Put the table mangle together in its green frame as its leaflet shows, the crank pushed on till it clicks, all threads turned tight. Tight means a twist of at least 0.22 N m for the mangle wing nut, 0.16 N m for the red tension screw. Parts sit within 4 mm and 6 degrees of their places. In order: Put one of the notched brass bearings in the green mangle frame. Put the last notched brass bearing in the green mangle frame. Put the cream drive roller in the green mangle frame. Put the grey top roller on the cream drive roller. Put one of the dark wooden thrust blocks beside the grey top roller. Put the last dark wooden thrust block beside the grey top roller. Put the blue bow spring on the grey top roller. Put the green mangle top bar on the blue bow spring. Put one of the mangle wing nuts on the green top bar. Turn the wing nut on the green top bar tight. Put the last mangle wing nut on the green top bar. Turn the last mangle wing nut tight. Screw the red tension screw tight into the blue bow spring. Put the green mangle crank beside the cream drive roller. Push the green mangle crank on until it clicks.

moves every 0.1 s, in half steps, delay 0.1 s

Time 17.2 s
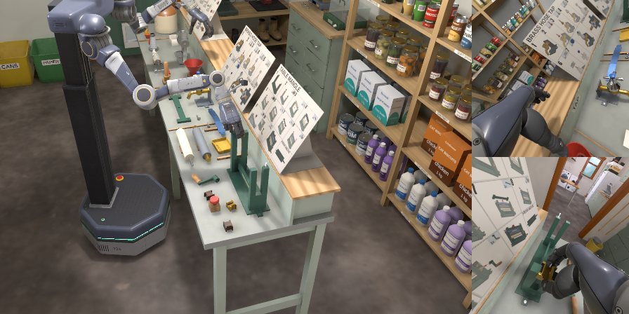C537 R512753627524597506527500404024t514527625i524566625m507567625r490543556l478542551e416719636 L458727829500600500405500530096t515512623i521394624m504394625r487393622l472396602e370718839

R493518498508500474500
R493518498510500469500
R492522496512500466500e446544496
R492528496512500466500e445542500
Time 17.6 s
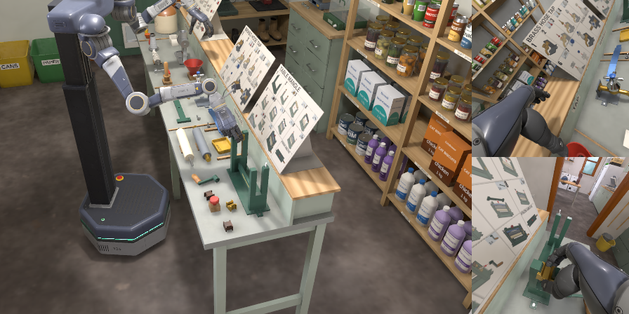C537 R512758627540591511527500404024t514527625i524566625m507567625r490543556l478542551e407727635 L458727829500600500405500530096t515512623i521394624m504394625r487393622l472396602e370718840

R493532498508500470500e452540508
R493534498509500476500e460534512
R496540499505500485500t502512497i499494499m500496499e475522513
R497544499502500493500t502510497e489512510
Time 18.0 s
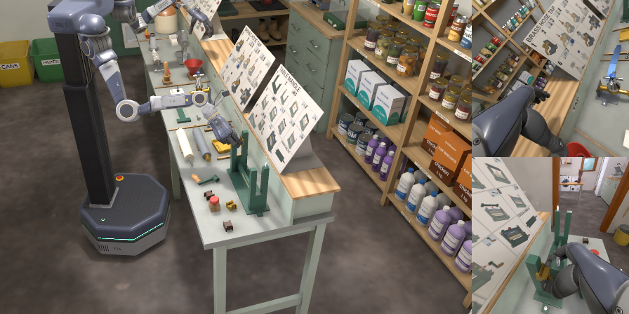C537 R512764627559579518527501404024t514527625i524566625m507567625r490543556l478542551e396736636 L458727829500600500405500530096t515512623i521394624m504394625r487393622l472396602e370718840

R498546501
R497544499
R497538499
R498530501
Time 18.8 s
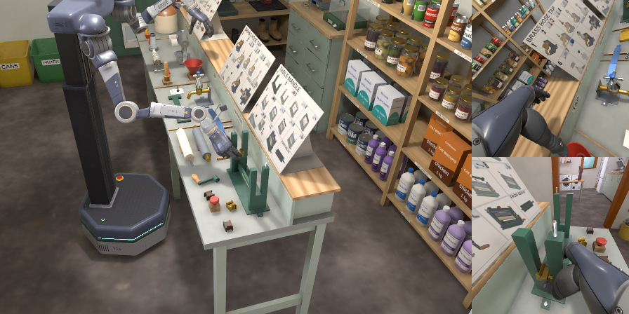C537 R512780627561577518527501404025t515527624i523566626m507567625r490543556l478542551e394739640 L458727829500600500405500530096t515512623i521394624m504394625r487393622l472396602e370718840

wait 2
Rt501505499i500497499m500498499
Rt499500500i500499500m500499500
Rt500498500i500502500m500502500
Rt500498500i500503500m500503500
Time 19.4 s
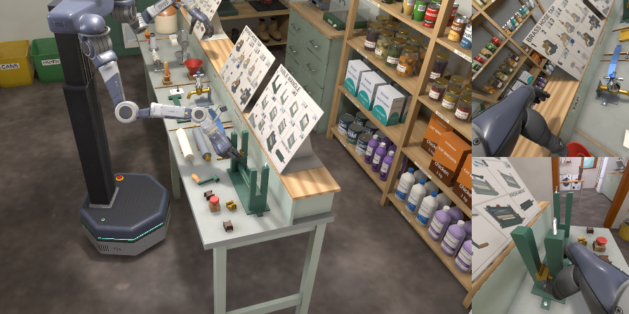C537 R512781627561577518527501404026t514526624i523567626m507567625r490543556l478542551e394739640 L458727829500600500405500530096t515512623i521394624m504394625r487393622l472396602e370718840

Rt501497500i500504500m500504500
R497500499t501494500i500507500m500506500r500499502l500499501
Rr500496504l500500503
Rr500499505l500499503
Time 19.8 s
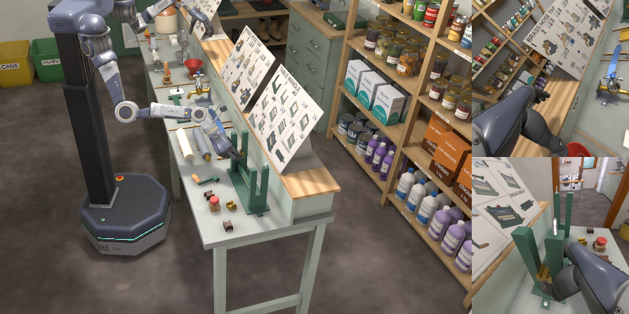C537 R512781627561577518527501404034t515522624i523571626m507572625r490543556l478542551e394739640 L458727829500600500405500530096t515512623i521394624m504394625r487393622l472396602e370718840

Rr500499503l501498506
Rr500501504
Rl500500503
Rr499501503l500500502
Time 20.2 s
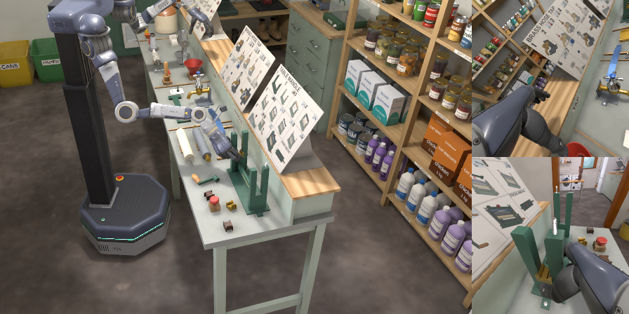C537 R512781627561577518527501404041t515519624i523575626m507575625r490541561l479539557e394739640 L458727829500600500405500530096t515512623i521394624m504394625r487393622l472396602e370718840

Rr500500502
hold
Rr500499501
R489488498r500499501
R472468493
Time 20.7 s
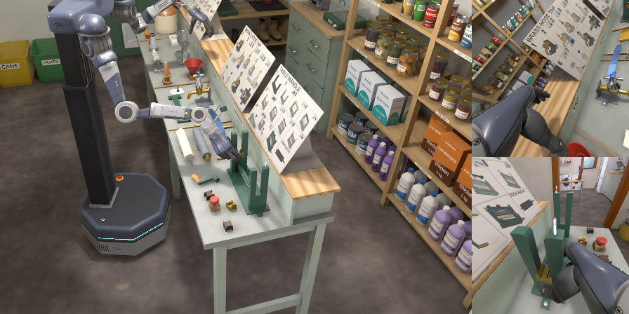C537 R512781627561577518527501404041t515519624i523575626m507575625r490541565l478539559e394739640 L458727829500600500405500530096t515512623i521394624m504394625r487393622l472396602e370718840

R459450487e464510489
R454442484r500500501e463508490
R457438485496494501500e466506488
R462434488489482506500e474498481
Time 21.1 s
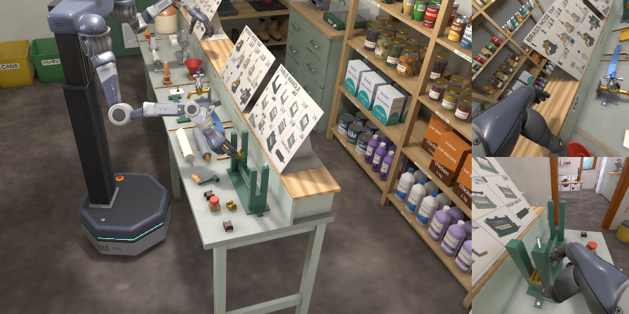C537 R504771624562577518527501404041t515519624i523575626m507575625r490540566l478539559e386741638 L458727829500600500405500530096t515512623i521394624m504394625r487393622l472396602e370718839

R468430488481470511500e478488467
R472426486475458513500e483478453
R470430487474450516500e483468445
R468438486474446516500e481460439
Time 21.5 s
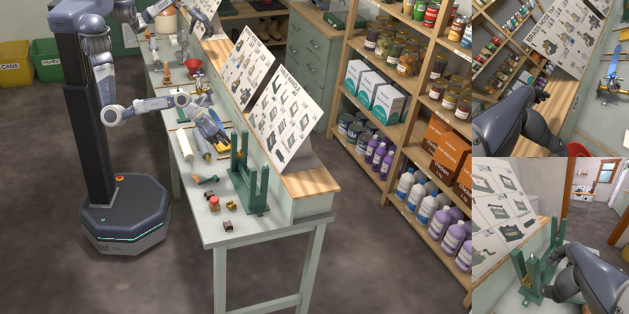C537 R497756622552583519547491412041t515519624i523575626m507575625r490540566l478539559e381739632 L458727830500600500405500530096t515512623i521394624m504394625r487393622l472396602e370718840

R467448484477444514500
R467458484480444515500
R472466486484446514500
R478476491489452510500
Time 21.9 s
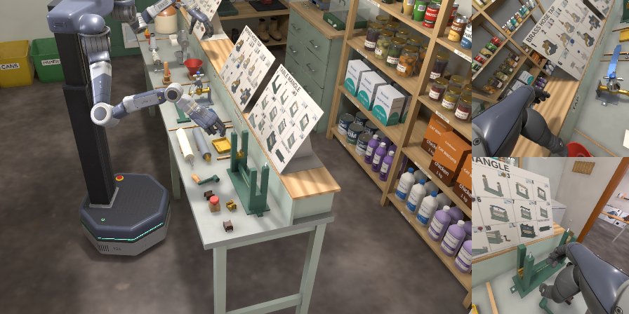C537 R489745619533592521579485441041t515519624i523575626m507575625r490540566l478539559e376730619 L458727829500600500405500530096t515512623i521394624m504394625r487393622l472396602e370718840

R483482493493462509500
R487488494494474506500
R492494496497486503500e502482487
hold
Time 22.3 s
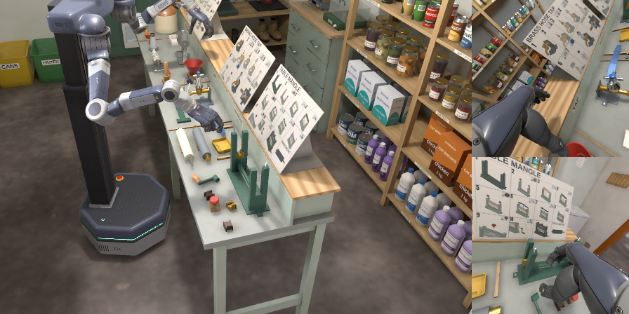C537 R485742617520596522594488468041t515519624i523575626m507575625r490540566l478539559e376723613 L458727829500600500405500530096t515512623i521394624m504394625r487393622l472396602e370718840

R497498499500498500500
hold
hold
B500498501
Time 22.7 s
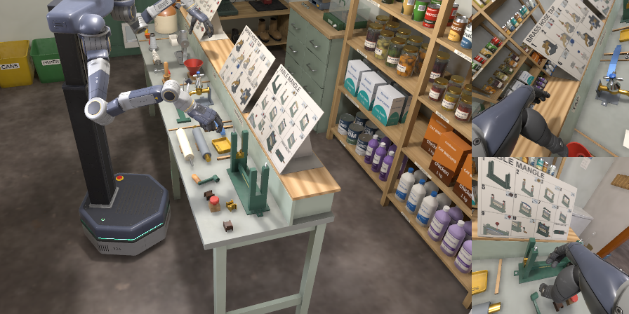C537 R484741617519596522595488471041t515519624i523575626m507575625r490540566l478539559e375721612 L458727829500600500405500530096t515512623i521394624m504394625r487393622l472396602e370718840

B500491505
B501481510
B501471516
B501462521
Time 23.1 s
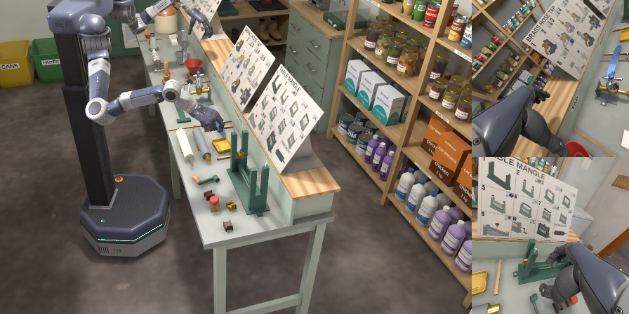C537 R486741616519596522595488472041t515519624i523575626m507575625r490540566l478539559e377721608 L456727828500600499404500529096t515512623i521394624m504394625r487393622l472396602e368718836

B502455525
B503448528
B503443531
B503440534
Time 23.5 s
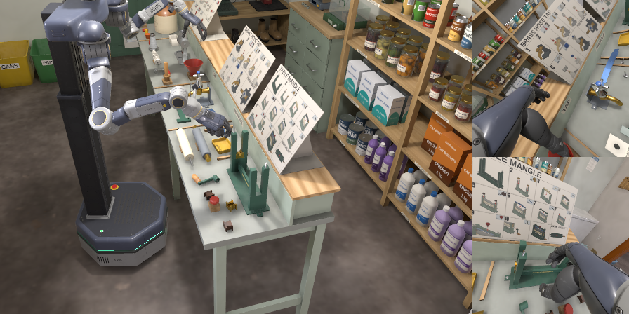C537 R494741606517596524597488479041t515519624i523575626m507575625r490540566l478539559e386721591 L449727816500600500402500522096t515512623i521394624m504394625r487393622l472396602e361718818

B504438535
B504436535
B503437535
B503440534
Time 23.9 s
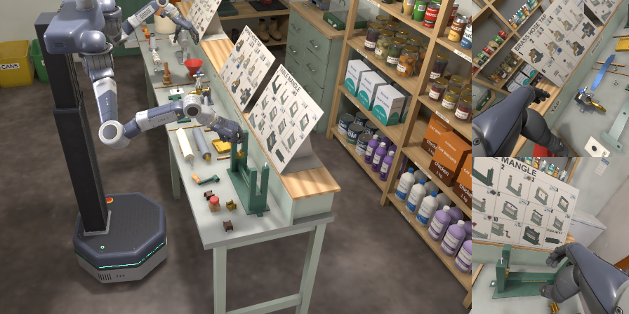C537 R507741596514596525599488490041t515519624i523575626m507575625r490540566l478539559e401721569 L439727799500600500401500511096t515512623i521394624m504394625r487393622l472396602e351718791

B503445531
B503450528
B502457524
B501465520
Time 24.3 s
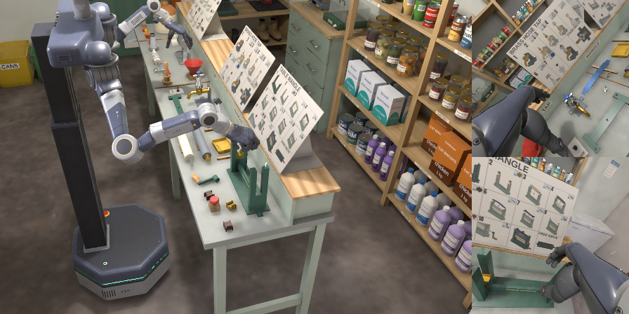C537 R519742586512596527599488499041t515519624i523575626m507575625r490540566l478539559e417721550 L433726782500600500400500501096t515512623i521394624m504394625r487393622l472396602e346718767

B501474514
B501483509
B500493504
hold
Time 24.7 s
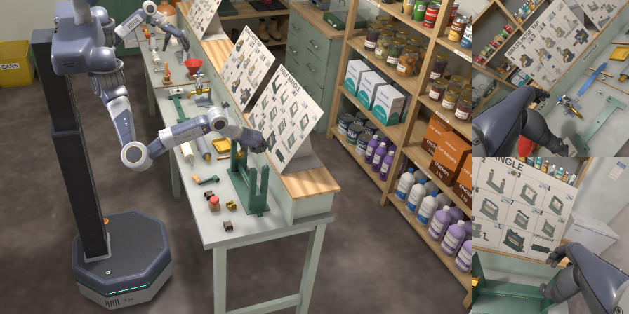C537 R526742582510596527599488504041t515519624i523575626m507575625r490540566l478539559e425721541 L430726773500600500400500497096t515512623i521394624m504394625r487393622l472396602e344718754

hold
hold
hold
hold
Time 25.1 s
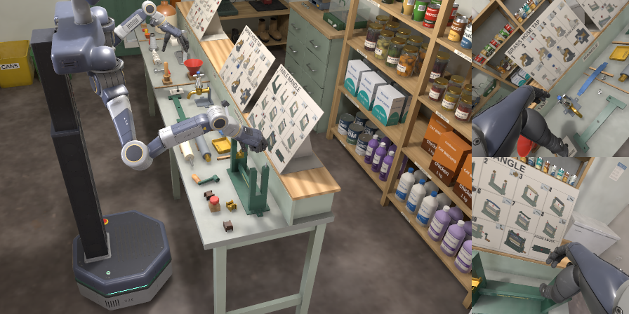C537 R525741583510596527599488504041t515519624i523575626m507575625r490540566l478539559e425721541 L429727775500600500400500496096t515512623i521394624m504394625r487393622l472396602e343718754

hold
hold
hold
R471508489498494501500
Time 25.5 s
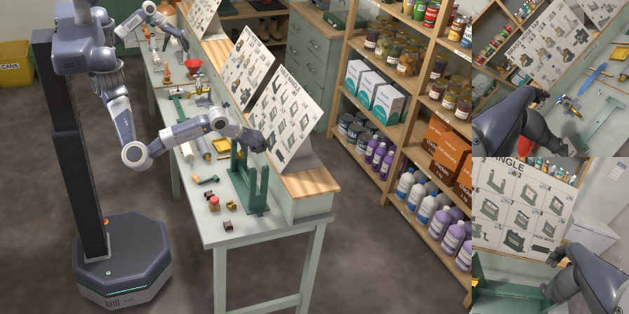C537 R526742583510596527599488504041t515519624i523575626m507575625r490540566l478539559e425721541 L430727774500600500400500496096t515512623i521394624m504394625r487393622l472396602e344718754

R443520476497484503500
R422536459495476504500
R413554452496470506500e425524492
R422578453496466508500e436522499
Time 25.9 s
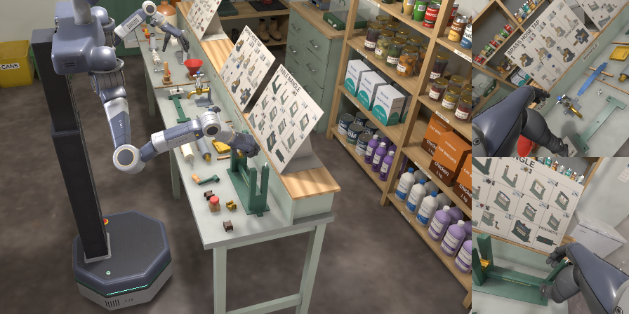C537 R515746578506597525598490515041t515519624i523575626m507575625r490540566l478539559e415725540 L430727774500600500400500496096t515512623i521394624m504394625r487393622l472396602e343718754

R441598459496464508500e458520506
R470612468496464508500
R495620479496468508500
R511610490498474507500
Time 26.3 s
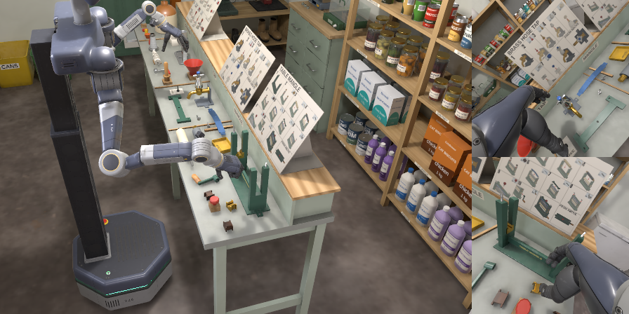C537 R502767569495597523592496540041t515519624i523575626m507575625r490540566l478539559e406730541 L429727774500600500400500496096t515512623i521394624m504394625r487393622l472396602e344718754

R520594495499480504500
R518568496498486501500
R512546498498492501500e532494508
R506522498
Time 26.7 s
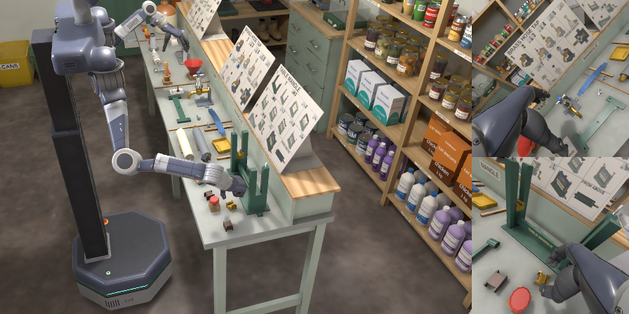C537 R506788567487597521584500554041t515519624i523575626m507575625r490540566l478539559e415731545 L430727774500600500400500496096t515512623i521394624m504394625r487393622l472396602e344718754

hold
hold
hold
R498518501500498500500
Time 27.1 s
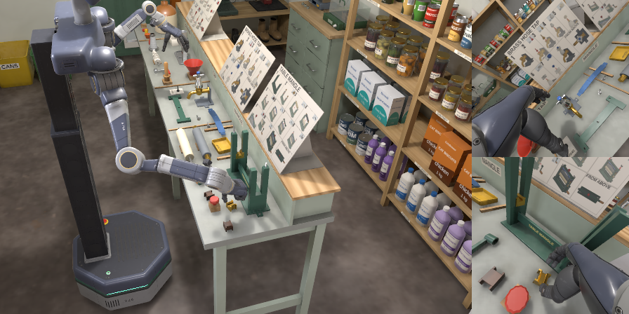C537 R506791567487597520583500555041t515519624i523575626m507575625r490540566l478539559e417730545 L430727774500600500400500496096t515512623i521394624m504394625r487393622l472396602e343718754

R498536501
R498540501
R499536498
R499528498
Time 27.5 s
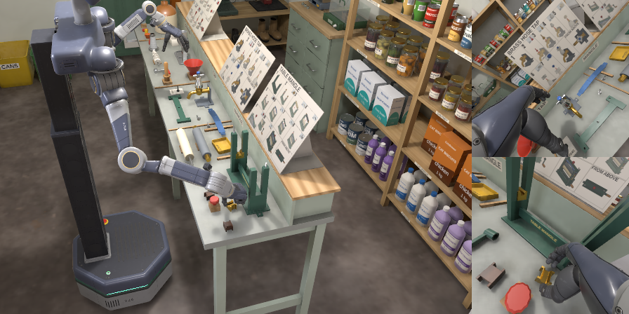C537 R506797567486597520583500556041t515519624i523575626m507575625r490540566l478539559e419731548 L430727774500600500400500496096t515512623i521394624m504394625r487393622l472396602e344718754

R498522501
R498512501
hold
Rm499501500
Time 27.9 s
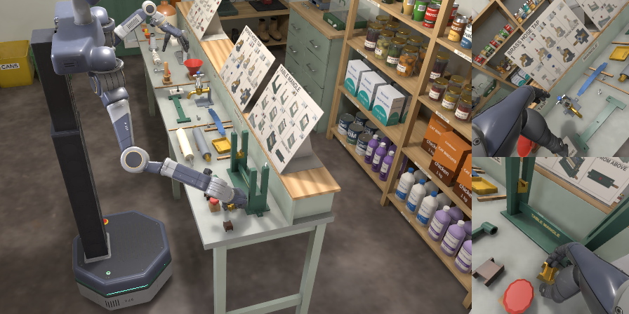C537 R507802567486597520583500556041t515519624i523575626m507575625r490540566l478539559e420732549 L430727774500600500400500496096t515512623i521394624m504394625r487393622l472396602e343718754

Rt500504500i500495499m499496500
Rt500512500i500487499m500489500
Ri500488500
Rt500510500i500490500m500489500
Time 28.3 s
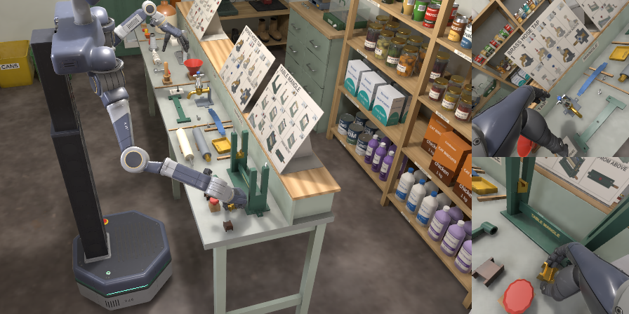C537 R507802567487597520583500556028t515525624i524567625m507568625r490540566l478539559e420732549 L430727774500600500400500496096t515512623i521394624m504394625r487393622l472396602e343718754

Rt500503499i500500499m499501500r500500499
Rt501509497i499498498m499499498r500500497l501500498
Rt502514495i499496498m499497497
Rm500496498r500500497l501500497
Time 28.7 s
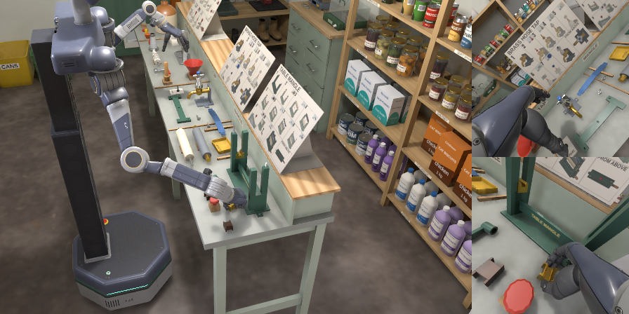C537 R507802567486597520583500556025t515527624i524567625m506567625r490540564l479539558e420732549 L430727774500600500400500496096t515512623i521394624m504394625r487393622l472396602e343718754

Rt501513497i499492499m500493499r500500497
Ri499492498r500500497l500500498
Rm500493498r500500497l500500498
Rm500494498r500500497l500501498
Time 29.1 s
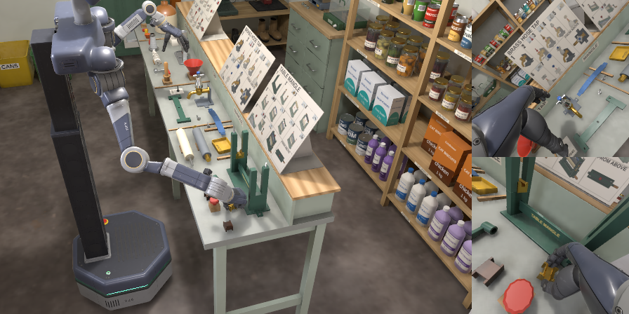C537 R507802567487597520583500556024t515527624i524566625m506567625r490540561l479540555e420732549 L430727774500600500400500496096t515512623i521394624m504394625r487393622l472396602e344718754

hold
R497496499r500501497l500501498
R497472499
R495444498500506500500e479492478
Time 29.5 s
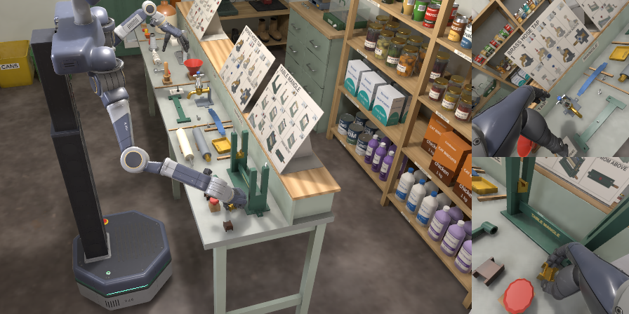C537 R506802567486597520583500556024t515527624i523566625m507566625r490541558l479541553e420732549 L430727774500600500400500496096t515512623i521394624m504394625r487393622l472396602e343718754

R489420493496524499500r499501499l500501499
R482406490493540498500
R481398488491552499500
R486396490492560501500r500501499l500500499
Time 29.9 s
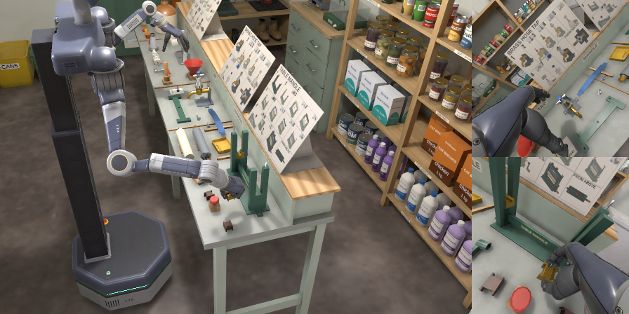C537 R504784565491598518593501537024t515527624i524566625m507566625r490542557l478542552e410732544 L430727774500600500400500496096t515512623i521394624m504394625r487393622l472396602e343718754

R495396493494562500500
R504402494495562498500e497492492
R513408493497562497500e521488493
R520416497497562499500e543486496
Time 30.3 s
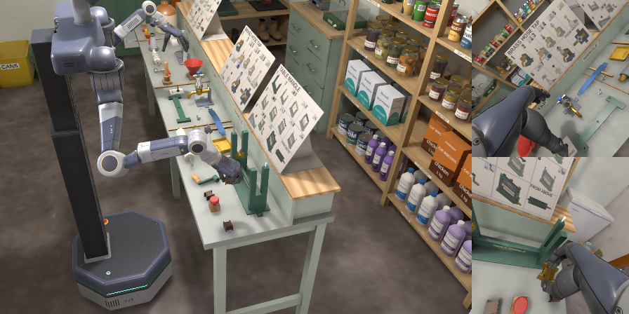C537 R504762564501599515600501490024t515527624i524566625m507566625r490542556l478542551e403732543 L430727774500600500400500496096t515512623i521394624m504394625r487393622l472396602e344718754

R528426501499562498500e561482500
R535434503499562496500e573478504
R542448504501562496500e582476510
R547460507502562495500e587472518
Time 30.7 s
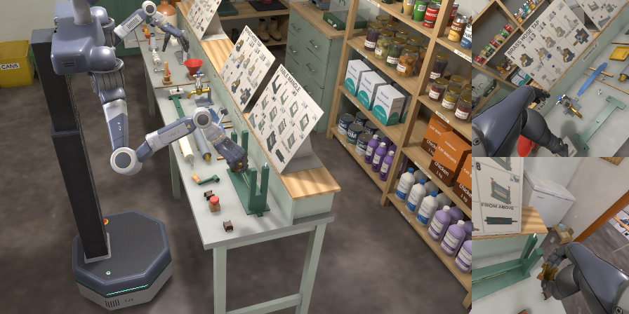C537 R511746563510599512584498446024t515527624i524566625m507566625r490542556l478542551e415729543 L430727774500600500400500496096t515512623i521394624m504394625r487393622l472396602e344718754

R555478511504562494500e589474530
R557492512506560494500e584476541
R553506511506554494500e573478544
R548514511504544494500
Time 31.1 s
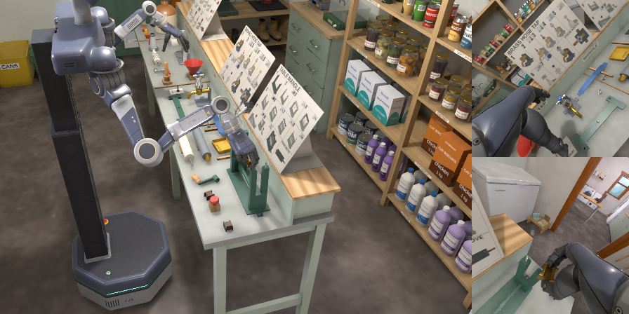C537 R524743565519598509551498414024t515527624i524566625m507566625r490542556l478542551e433723549 L430727774500600500400500496096t515512623i521394624m504394625r487393622l472396602e344718754

R537514508503532497500
R521510505503522497500
R509504501
hold
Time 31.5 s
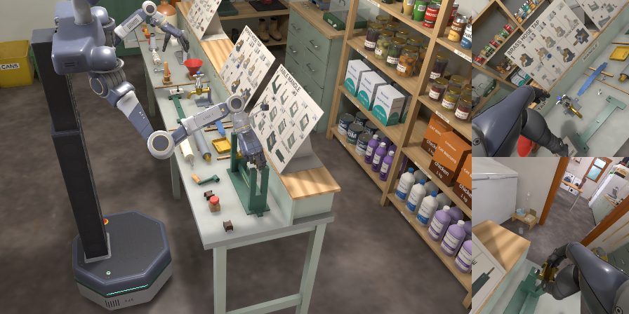C537 R532746567523597507531500405024t515527624i524566625m507566625r490542556l478542551e443720556 L430727774500600500400500496096t515512623i521394624m504394625r487393622l472396602e343718754

R497498499500500500500
hold
hold
R497502499502502499500
R497506499
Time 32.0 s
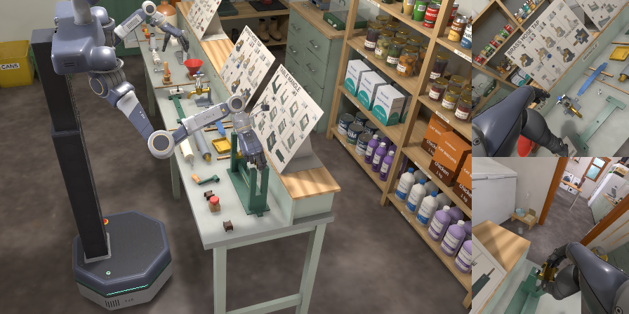C537 R532746567523597507530500405024t515527624i524566625m507566625r490542556l478542551e443720557 L430727774500600500400500496096t515512623i521394624m504394625r487393622l472396602e343718754

R496508499502502499500
R497508499
R497508499
R497508499
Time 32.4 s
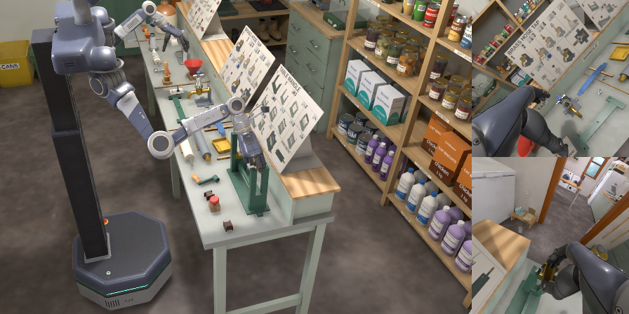C537 R532748567524597508529501404024t515527624i524566625m507566625r490542556l478542551e443721557 L430727774500600500400500496096t515512623i521394624m504394625r487393622l472396602e343718754

R497508499
R497506499
R497504499
hold
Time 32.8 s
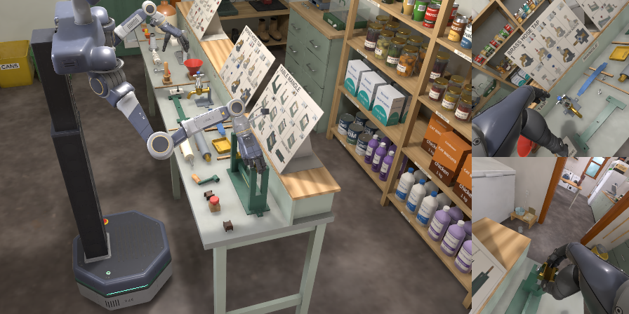C537 R532750567524597508529501404024t515527624i524566625m507566625r490542556l478542551e442722558 L430727774500600500400500496096t515512623i521394624m504394625r487393622l472396602e343718754

hold
hold
R497512499500498500500
R497524499
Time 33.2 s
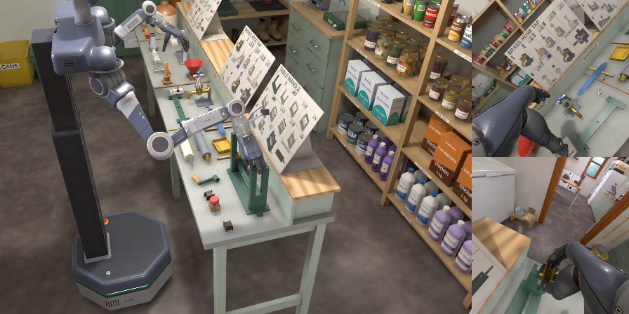C537 R532751567524597508529501404024t515527624i524566625m507566625r490542556l478542551e442722558 L430727774500600500400500496096t515512623i521394624m504394625r487393622l472396602e343718754

R496524499504500492500
R496520499507500483500
R495518498508498474500e456532490
R492518496510500469500
